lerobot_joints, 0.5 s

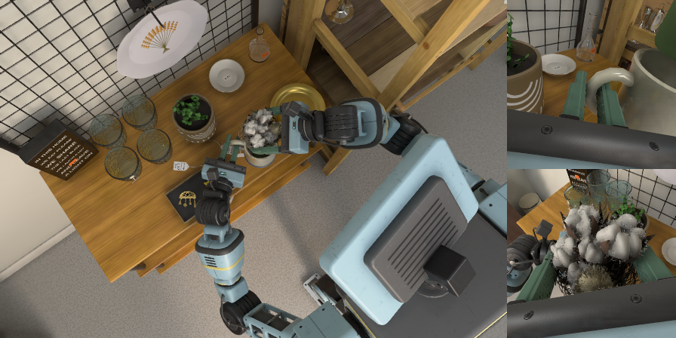R joints 91 -2 -36 97 -136 88 12, 556 95 312, 53 66 -53, 79 -61 3, 78. L joints 51 25 -16 103 -108 48 -31, 614 137 146, 64 -76 -15, -77 -64 -2, 14. Torso joints 446. Camera 325 281 1399, 15 -11 -98, -59 -81 0
{"right_j1.pos": 90.7, "right_j2.pos": -1.8, "right_j3.pos": -36.1, "right_j4.pos": 97.4, "right_j5.pos": -136.2, "right_j6.pos": 87.5, "right_j7.pos": 12.0, "right_grip.pos": 71, "left_j1.pos": 51.5, "left_j2.pos": 25.4, "left_j3.pos": -15.9, "left_j4.pos": 103.3, "left_j5.pos": -108.5, "left_j6.pos": 48.2, "left_j7.pos": -30.7, "left_grip.pos": 13, "t1.pos": 445.8}

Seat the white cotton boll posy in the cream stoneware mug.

{"right_j1.pos": 85.1, "right_j2.pos": 0.0, "right_j3.pos": -37.9, "right_j4.pos": 100.2, "right_j5.pos": -138.1, "right_j6.pos": 83.6, "right_j7.pos": 11.9, "right_grip.pos": 69, "left_j1.pos": 51.5, "left_j2.pos": 25.4, "left_j3.pos": -15.8, "left_j4.pos": 103.4, "left_j5.pos": -108.4, "left_j6.pos": 48.3, "left_j7.pos": -30.4, "left_grip.pos": 0, "t1.pos": 445.8}
